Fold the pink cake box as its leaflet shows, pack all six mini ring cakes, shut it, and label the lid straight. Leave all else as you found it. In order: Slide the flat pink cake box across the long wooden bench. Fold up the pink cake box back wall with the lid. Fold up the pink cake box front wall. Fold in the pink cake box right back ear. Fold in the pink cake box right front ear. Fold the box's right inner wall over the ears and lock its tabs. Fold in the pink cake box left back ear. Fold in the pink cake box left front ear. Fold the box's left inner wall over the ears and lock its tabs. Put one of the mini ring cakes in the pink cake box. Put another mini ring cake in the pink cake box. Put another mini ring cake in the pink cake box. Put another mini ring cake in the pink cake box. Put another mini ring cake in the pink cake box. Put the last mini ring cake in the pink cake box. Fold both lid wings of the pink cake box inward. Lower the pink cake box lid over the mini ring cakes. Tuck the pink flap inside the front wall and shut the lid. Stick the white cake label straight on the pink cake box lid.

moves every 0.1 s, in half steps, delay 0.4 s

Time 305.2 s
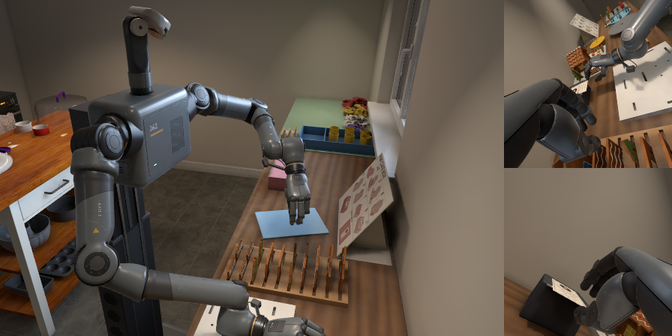C526 R538704408579558478553419475024t517527623i525567624m506567625r486568621e413650425 L529664496502599487487514598016t516469624i525437624m506437625r487460567e500615612

R513500497
hold
Rt500501500m500499500r500498500
Rt500505500i500496500m500495500r501494500
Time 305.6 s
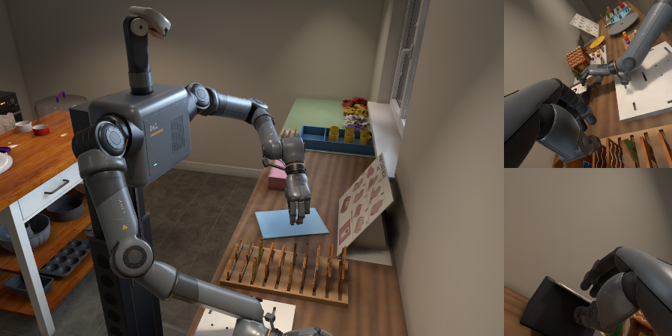C526 R548705406583550477546414477024t517527623i525567624m506567625r486568621e427649432 L529664496502599487487514598016t516469624i525437624m506437625r487460567e500615612

R498500500
Ri500496500m500495500r501494500
Rt500504500i500496500m500495500r501494500
Rt500504500i500496500m500495500r501494500
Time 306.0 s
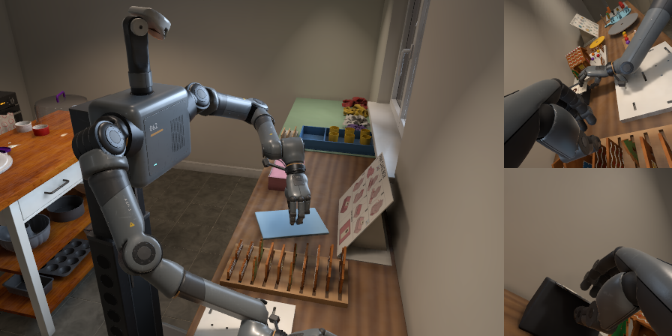C526 R549705406584550477545414477024t517527623i525567624m506567625r486567621e427649432 L529664496502599487487514598016t516469624i525437624m506437625r487460567e500615612

Ri500496500m500495500r501494500
Rt500504500i500496500m500495500r501494499
Rt500504500i500496500m500499500r500499499
Rt500504500i500496500
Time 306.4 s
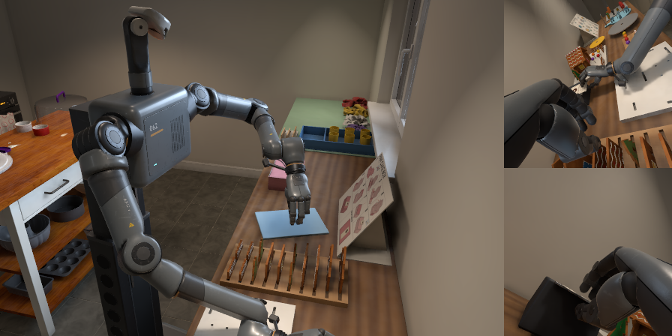C526 R548705406584550477545414477012t517532623i525562624m506560625r486559621e427649432 L529664496502599487487514598016t516469624i525437624m506437625r487460567e500615612

Rt500504500i500495500
Rt500505500i500495500
Rt500504500i500499500m500498499
Rt500506498i500497499m500497499
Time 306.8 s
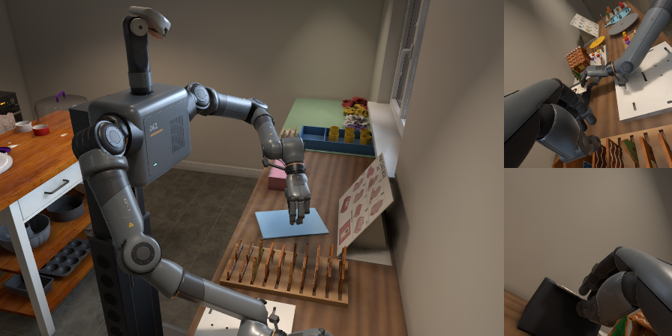C526 R548705406584550477545414477005t517536624i524557625m506558625r487556621e427649432 L529664496502599486487514598016t516469624i525437624m506437625r487460567e500615612

Rt501510496i500494497m500496498r500499499
Rt502513495i499492497m500495498r500498499
Rm500495498
R498492500500500500500r500499500
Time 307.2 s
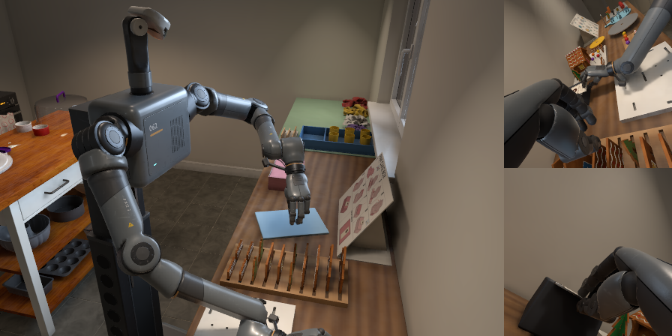C526 R548705406584550477545414477003t517538624i524556625m506558625r487557621e427649432 L529664496502599486487514598016t516469624i525437624m506437625r487460567e500615612

R496476501499500496500t501510496m500495498
R489462504499500494500i499492497m500495498r500498499
R480454506499500494500t501509497r500499500
R474446507499500496500
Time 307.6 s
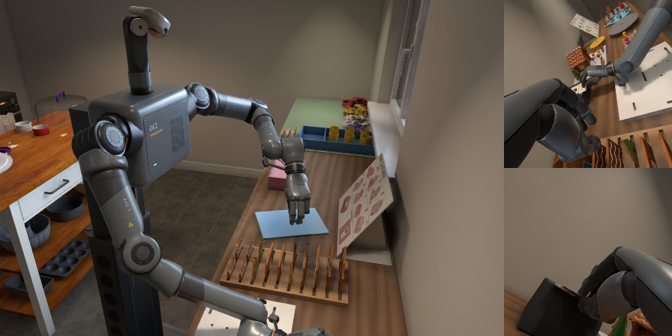C526 R548705406584550477545414477000t517540623i524555625m506558625r487557620e427649432 L529664496502599486487514598016t516469624i525437624m506437625r487460567e500615612

R474442509499500496500e447494470
R469438512499498496500
R461434518r500499500
R453430527498502498500
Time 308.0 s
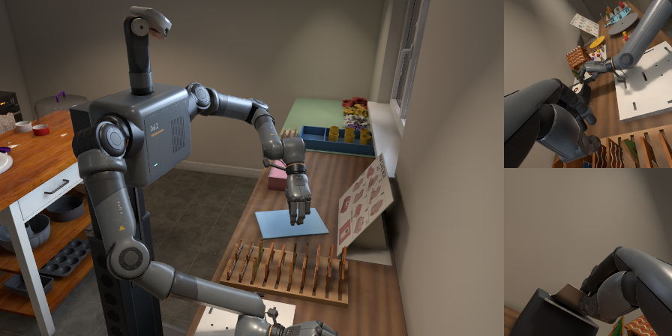C526 R546696407585546476542412478000t517542622i524554625m506556624r487555620e416649426 L529664496502599486487514598016t516469624i525437624m506437625r487460567e500615612

R447426538498504498500e430488485
R442434551500510498500e436492492
R441442563500518498500e445502508
R441450573500524500500e454516523
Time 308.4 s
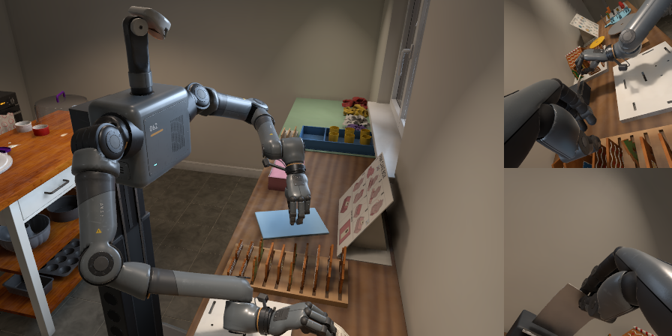C526 R538682410586545476540411479000t517542623i524554625m506556624r487555621e401648421 L529664496502599487487514598016t516469624i525437624m506437625r487460567e500615612

R442456579500528500500e465526537
R441462581498530498500e475534550
R441462581498532498500e483538558
R459472557500522500500
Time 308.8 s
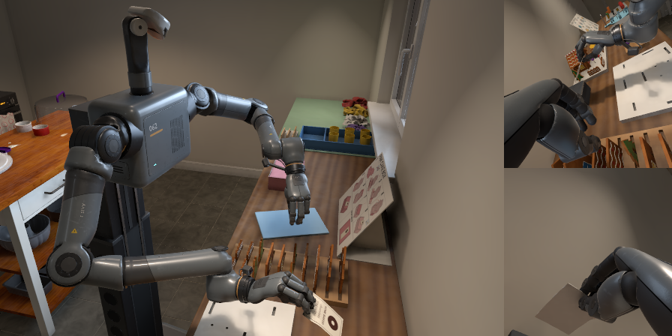C526 R524668421584544467537411475000t517542623i524554625m506556624r487555621e388648422 L529664496502599487487514598016t516469624i525437624m506437625r487460567e500615612

R485488523500510500500
hold
R502502498
hold
